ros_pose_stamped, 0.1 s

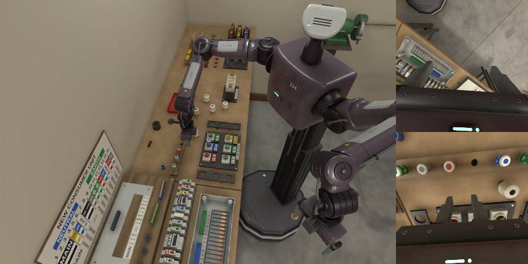R 489 -246 100, -1 0 -100, -59 -81 0, 34. L 405 481 469, 0 0 -100, 0 100 0, 110. Base. Camera 771 594 1249, -24 -59 -77, -90 43 -5
right_pose: {position: {x: 0.4894, y: -0.2464, z: 0.1003}, orientation: {x: 0.951, y: -0.309, z: -0.003, w: 0.001}}
right_gripper: {position: 0.0338}
left_pose: {position: {x: 0.4046, y: 0.4809, z: 0.4692}, orientation: {x: 0.000, y: -1.000, z: 0.001, w: 0.001}}
left_gripper: {position: 0.1100}
base: {forward: 0.0000, left: 0.0000, turn_left: 0.000}

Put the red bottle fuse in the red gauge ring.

right_pose: {position: {x: 0.5311, y: -0.2584, z: 0.0880}, orientation: {x: 0.951, y: -0.309, z: -0.001, w: 0.000}}
left_pose: {position: {x: 0.4041, y: 0.4810, z: 0.4701}, orientation: {x: 0.000, y: -1.000, z: 0.001, w: 0.000}}
